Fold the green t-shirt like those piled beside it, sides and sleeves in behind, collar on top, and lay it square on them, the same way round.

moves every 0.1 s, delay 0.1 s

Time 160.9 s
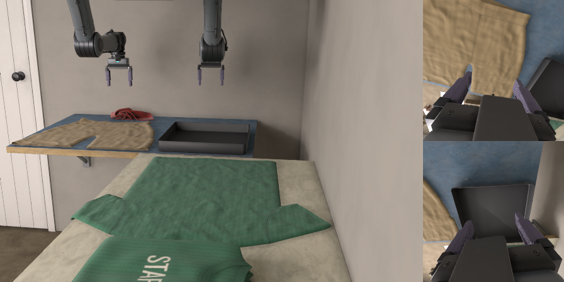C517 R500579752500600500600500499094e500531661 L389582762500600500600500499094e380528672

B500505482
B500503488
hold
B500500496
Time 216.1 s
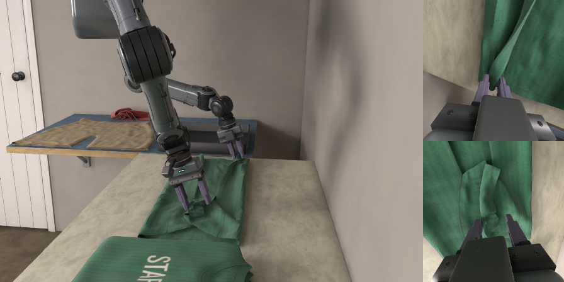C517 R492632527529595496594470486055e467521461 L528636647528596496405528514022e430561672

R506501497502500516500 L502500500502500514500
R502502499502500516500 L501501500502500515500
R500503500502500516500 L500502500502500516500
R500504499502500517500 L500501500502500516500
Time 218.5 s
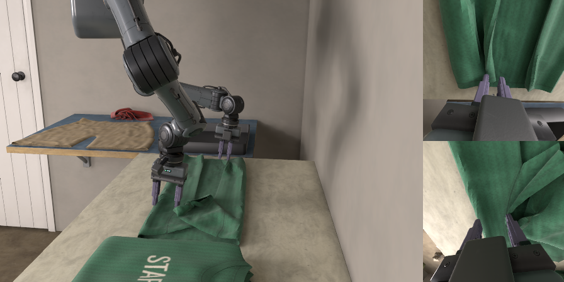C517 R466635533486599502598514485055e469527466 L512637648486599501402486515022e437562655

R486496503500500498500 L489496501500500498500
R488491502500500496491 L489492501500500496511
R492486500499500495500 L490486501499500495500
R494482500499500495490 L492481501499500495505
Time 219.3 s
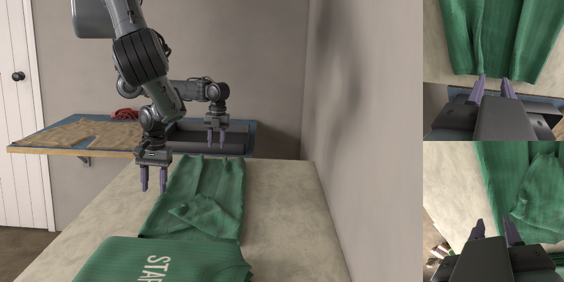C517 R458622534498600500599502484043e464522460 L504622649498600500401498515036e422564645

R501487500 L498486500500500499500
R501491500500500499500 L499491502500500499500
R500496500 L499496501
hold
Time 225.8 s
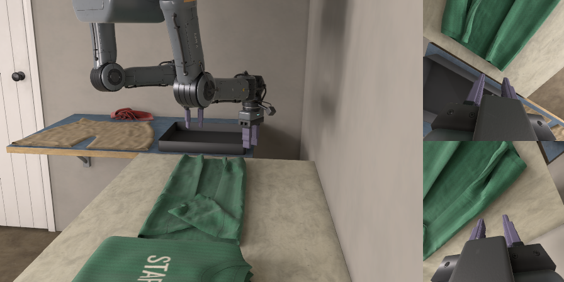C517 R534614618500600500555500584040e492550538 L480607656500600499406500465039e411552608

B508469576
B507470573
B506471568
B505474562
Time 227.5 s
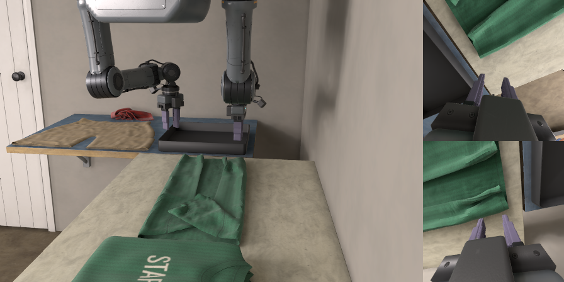C517 R525614640500600500517500599040e519550550 L460607652500600499428499430039e416552581

R498506506 L512506501500492500500
R498508507 L516509502500490500500
R498509508 L517511502500488500500
R497510508 L517512501500487500500
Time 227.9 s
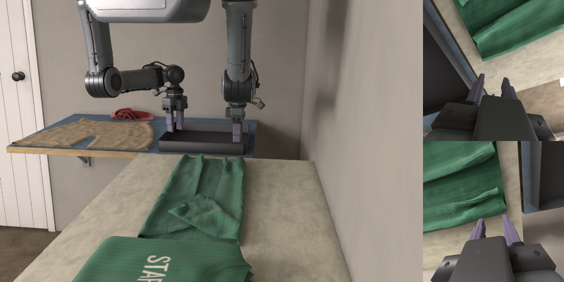C517 R525617642500600500516500599040e519549554 L466610653500600499438499421039e414552587

R497511507 L517514500500487500500
R498511506500499500500 L516515501501488499500
R498511506 L514516501501488499500
R498512505 L513517501500487500500
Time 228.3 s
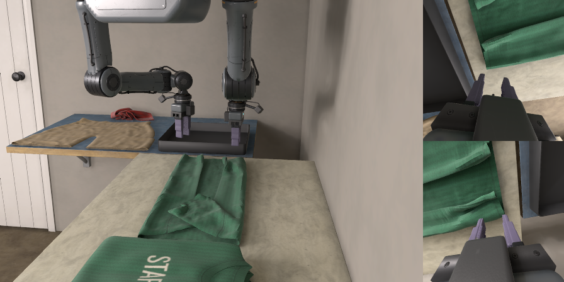C517 R524621645500600500516500599040e520548557 L472616653500600500453500412039e412552592

R499512504 L511518501500487500500
R499512504 L510519500500487500500
R499512503 L506519500500488500500
R499512501 L504518501500489499500
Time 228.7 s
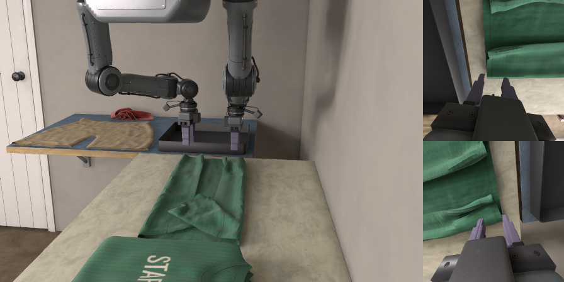C517 R523626647500600500516500599040e520547560 L477624653500600500471499404039e411552598

R500509501 L502515500500492499500
R500506500 L501510500501494500500
R500503500 L500504500
L500501500
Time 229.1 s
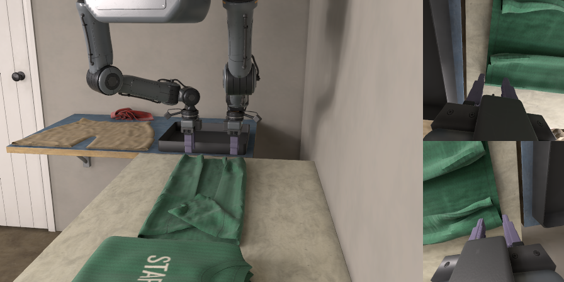C517 R523630648500600500516500599040e520546562 L478630654500600500484500401039e411552600

hold
hold
R501503498 L500503499
R501507497 L499506497
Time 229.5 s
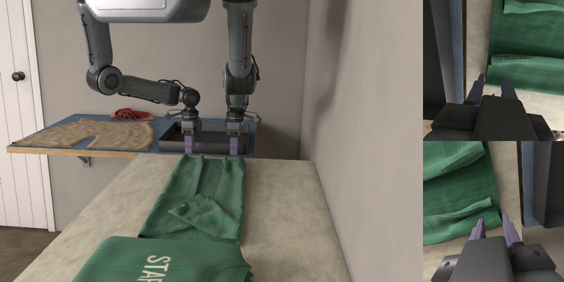C517 R523631648500600500516500599040e520546562 L479631654500600500485500401039e411552600

R502509496500499499500 L499509496499500500500
R503510496 L498511496
R503511496 L499511497
R502511496 L498510496
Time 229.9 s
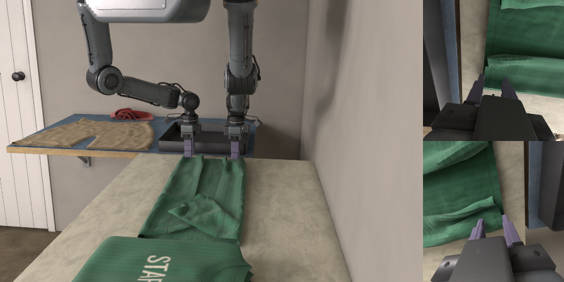C517 R524636646501600500515500599040e521546562 L478636652500600500485500401039e411552601

R502510496 L499509497
R502507497 L499508497
R501504498
hold
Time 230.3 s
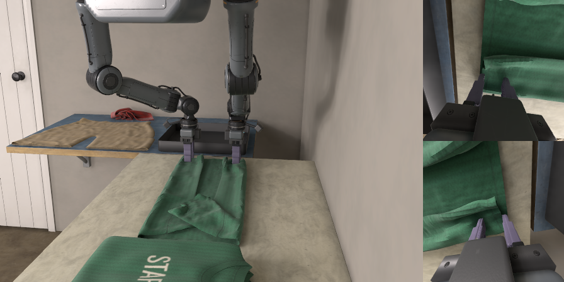C517 R525639644501600500515500599040e522546562 L478639651500600500485500401039e410552602

hold
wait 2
R500501500 L500501499
L500503499
R500501500 L500503500
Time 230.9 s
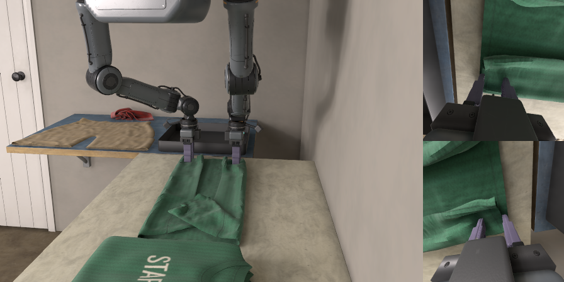C517 R525639644501600500515500599040e522546562 L478639651500600500485500401039e410552601

R500501500 L500503501
R500501500 L500504500
R500501500 L500504499
R500502500
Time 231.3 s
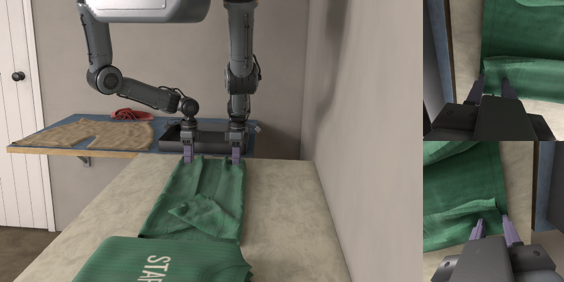C517 R525639644501600500515500599040e522546563 L478640651500600500485500401039e411551602

hold
R500501499500500500495 L499503499500500500496
R500501498 L499503498
R500501497500500500490 L499503496499500500490
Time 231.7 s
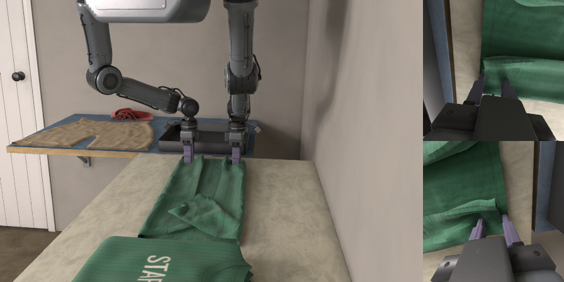C517 R525640644501600500515500599040e522546563 L478640651500600500485500401039e410551602

R499502496 L499503495
R499502496500500500493 L499503495500500500493
R499502496 L499503495
R499502495500500500495 L499504494499500500495
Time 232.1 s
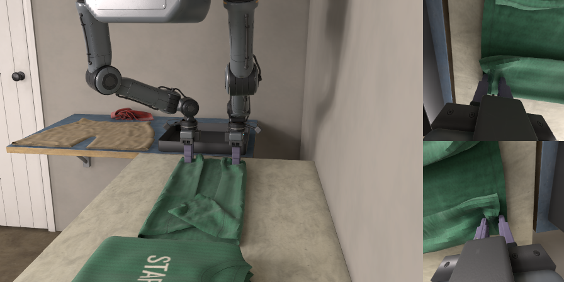C517 R525640644501600500515499599025e522546562 L478640650500600500485500401025e410552601

R499502495 L499504494
R500503495499500500495 L499503494499501500495
R500503495 L499503493
R500502494500500500495 L499504494500500500494
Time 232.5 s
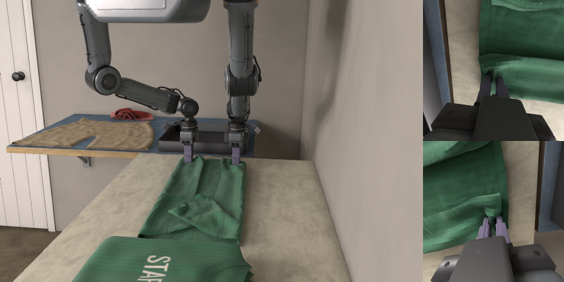C517 R524640643501600500515500599015e522547560 L477640649500600500485500401016e409552601

R499503493 L498504494
R499503494499500500497 L498503494499500500497
R500503494 L498504494
R500503494500500501495 L499504494
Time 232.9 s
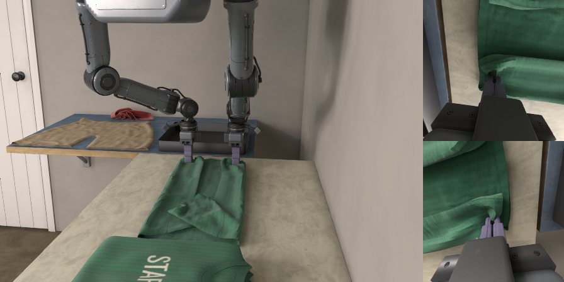C517 R524640641501600500515500599006e522547559 L477640648500600500485500401005e409552600

R500503494 L498503493499500500495
R500503494499500500500
L499504496
hold
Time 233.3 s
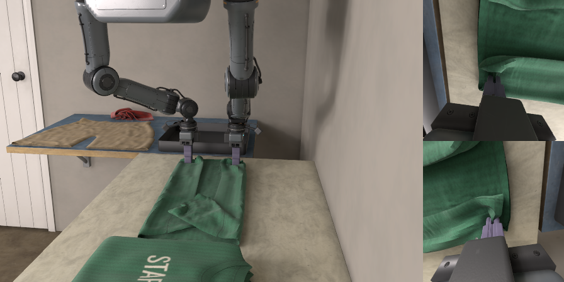C517 R524640640500600500514500599004e521548557 L477640647501600500485500401004e408552599

L499503496
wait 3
R499501495 L499501496500501500500
R499498494 L498498494
R500495492500500500500 L498495492
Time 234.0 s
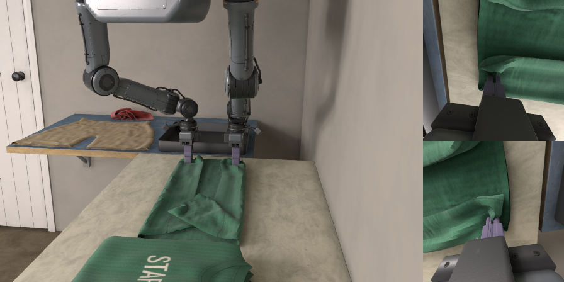C517 R524640640500600500514500599004e521548556 L477640646501600500485500401004e408552598

R500491492501501500500 L499491492501500500500
R500489491 L499488491
R499487489501500500500 L499486489501500500500
R499484486502500500500 L499484486502500500500
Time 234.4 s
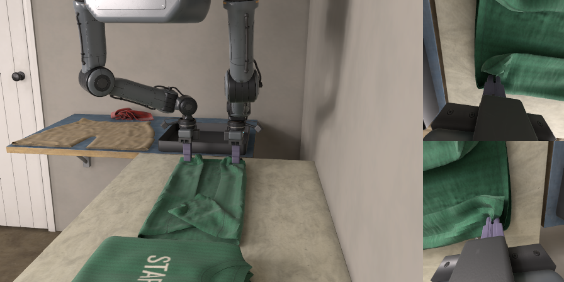C517 R524636636500600501515499599004e521550551 L477636642501600501485501401004e405552596

R499483484502500500500 L499484484502500500500
R499484483 L498484483
R498483484501500499500 L498483484502500500500
R499483484502500499500 L498483484
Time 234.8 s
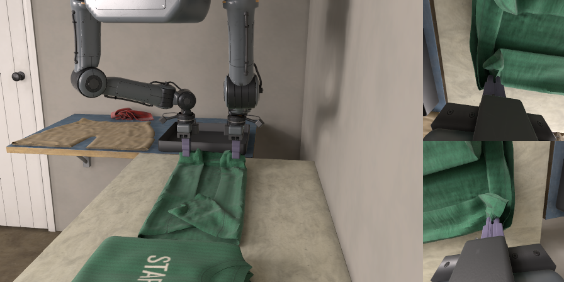C517 R523629630500600504514496599004e520552540 L476629636501600503485503401004e400552591

R498484483502500500500 L498484483502500500500
R499484483501501500500 L498484483
R498484484501501500500 L498483483501500500500
R498484483502500500500 L498484483502501500500
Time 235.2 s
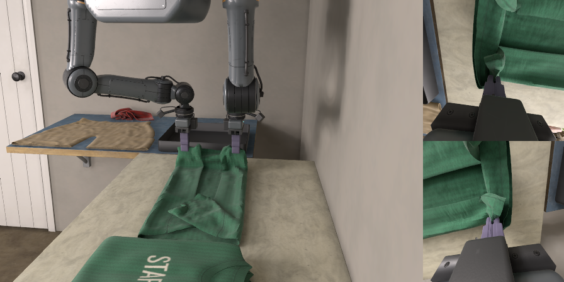C517 R523621622501600506515494599004e520553529 L475621628501600506485506401004e394551589

R499485482502500500500 L498484483
R499484483 L498484483502500500500
R499484484501500500500 L499484482
R498484484502500500500 L498484483502500500500
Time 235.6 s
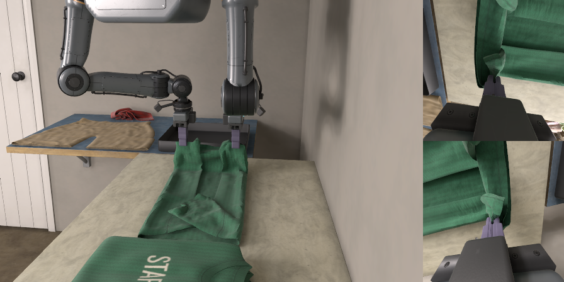C517 R522613614501600509515491598004e518552518 L474613620501600509485509402004e387550589

R498484482502500500500 L498484482
R499484482502500500500 L498485483502500500500
R499485483 L499485483
R498485483501501499500 L498484483502500500500
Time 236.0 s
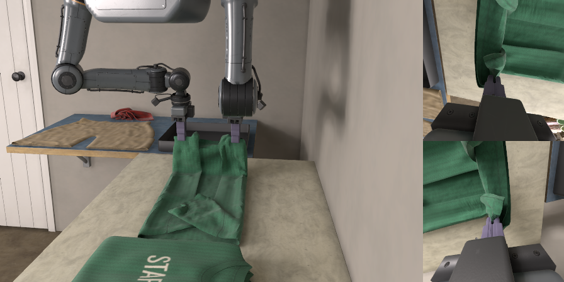C517 R521607607501599512515488598004e516550510 L473607613501599512485512402004e384549591

R498484483502501499500 L498484482
R499484483502500500500 L498484483502500500500
R499485483502500500500 L498485483
R498486484 L498486485502501500500
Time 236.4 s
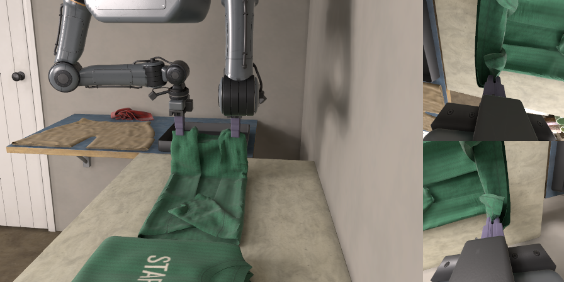C517 R520599598502599514515485598004e515547499 L472599604502599515485515402004e381548596

R499487486501500500500 L499488485
R499489489501500500500 L499490488501500500500
R499492491 L498491491
R500494492501500500500 L499493493501500500500
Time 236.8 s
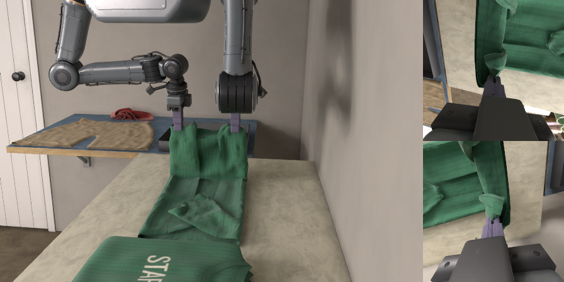C517 R520594593502599516515484597004e515545493 L472594598502599516484516403004e381547599

R500495495 L500496494
R499497497e505498496 L500498498
Re507499498 L500499500
hold
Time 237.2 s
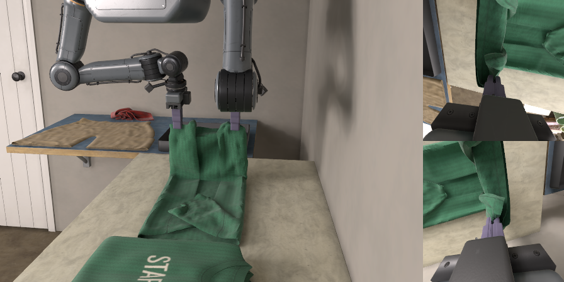C517 R520592591502599517515483597004e515544491 L471592596502599517484517403004e382548599

hold
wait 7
R500500501
L500500501 B499500500
R500500502 L500500502 B498499500
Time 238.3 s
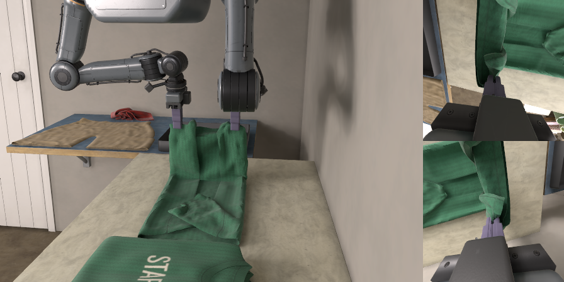C517 R520592591502599517515483597004e515544491 L471592596502599517484517403004e382547599

R500500502 L500500502
R501500503 L501500503 B497499500
R501500505 L501500505 B496499500
R500500504 L499500504 B496498500
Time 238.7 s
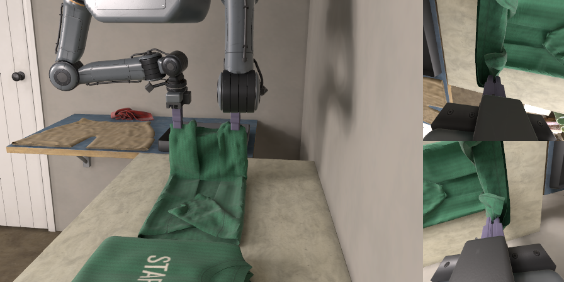C517 R520592591502599517515483597004e515544491 L472592597502599517484517403004e382547598

R500500505 L500500505 B496498500
R501500506 L501500506 B495497500
R500500506 L501500506 B494497500
R500500506 L501500507 B493497500
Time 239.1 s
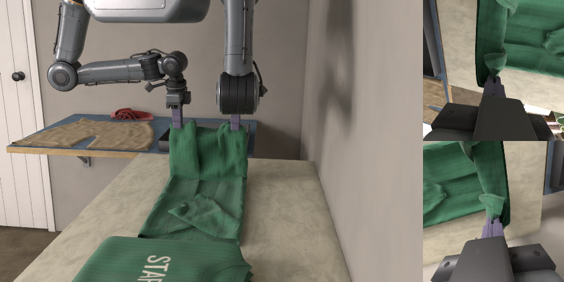C517 R520592591502599517515483597004e515545491 L471592597502599517484517403004e381547595

R501500508 L501500508 B492497500
R501500509 L500500509 B492497500
R501499509 L500500509 B492496500
R500500510 L501499510 B491496500
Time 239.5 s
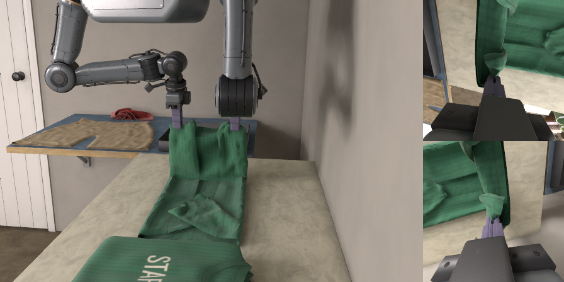C517 R520592591502599517515483597004e514547491 L471592596502599517484517403004e381548590

R501500511 L502499510 B490496500
R500500510 L501500510 B490495500
R501500511 L500500512 B490495500
R502500512 L501500513 B489495500
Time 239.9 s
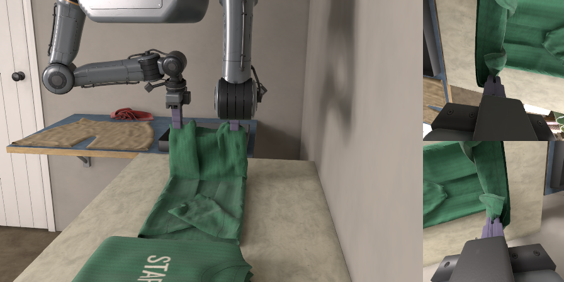C517 R519592591502599517515483597004e514548492 L471592596502599517484517403004e381548584

R500499513 L500500513 B489495500
R500500513 L500500512 B488495500
R502500513 L502500513 B488494500
R501500514 L502500514 B487494501
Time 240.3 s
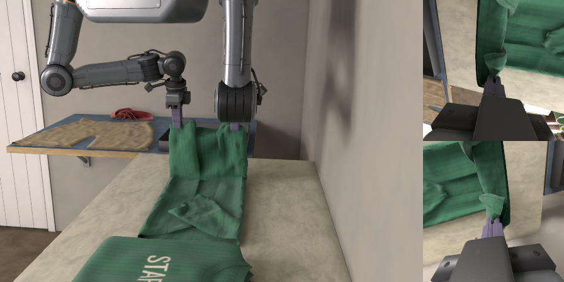C517 R519592591502599517515483597004e514550492 L471592596502599517484517403004e381548577

R501500514 L501500515 B487494501
R501499515 L500500515 B486494500
R501499515 L501500515 B486494500
R502500515 L502499515 B486494500
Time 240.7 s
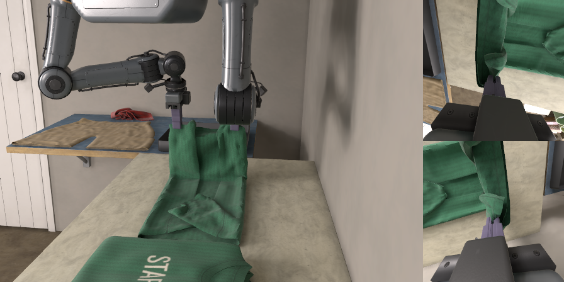C517 R519592591502599517515483597004e514551492 L471592596502599517484517403004e383549568

R501500516 L501499516501500500500 B486494500
R501500516 L501500516 B485493500
R501500516 L501500516 B485493500
R501500516 L501500516 B485493500
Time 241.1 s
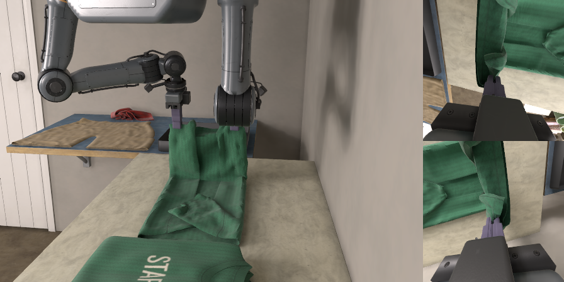C517 R519592590502599517515483597004e514552492 L471592596502599517484517403004e385550558

R501499517 L501500517 B485493500
R501500517 L501500517 B485493500
R502500516 L501500517 B484493500
R501500517 L501499517 B484493500
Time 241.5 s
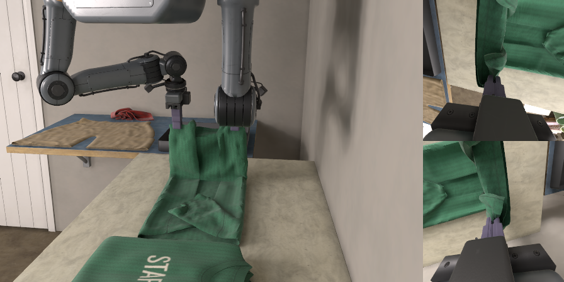C517 R519592591502599517515483597004e514553492 L471592596502598517484517403004e389551550

R501500517 L501500517 B484493501
R501500517 L501500517 B484493501
R501499517 L501500517 B485493500
R501499517 L501500517 B485493500
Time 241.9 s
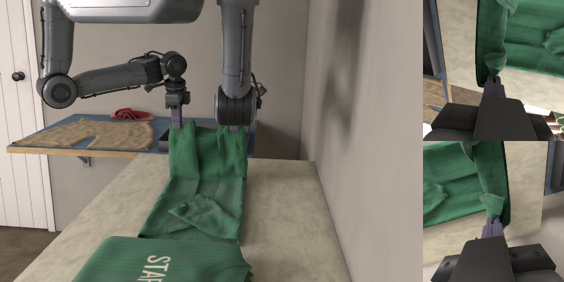C517 R519592590502599517515483597004e514552492 L471592596502599517484517403004e391551545

R502500517 L502499518 B484493500
R501500517 L501500517 B484493500
R500500517 L500501516 B484493500
R501499517 L501499517 B485493500
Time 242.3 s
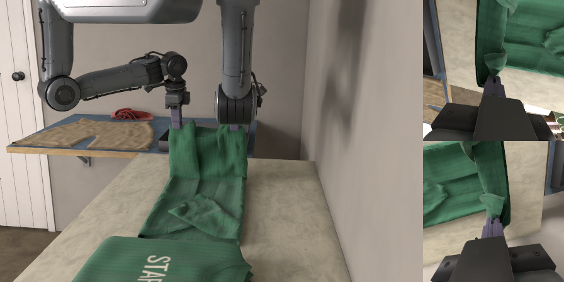C517 R519592590502599517515483597004e514551492 L471592596502599517484517403004e395552538

R502499516 L502499516 B485493500
R502500516 L501500516 B485493500
R500500516 L501500516 B485493500
R500500516 L501500516 B485493500
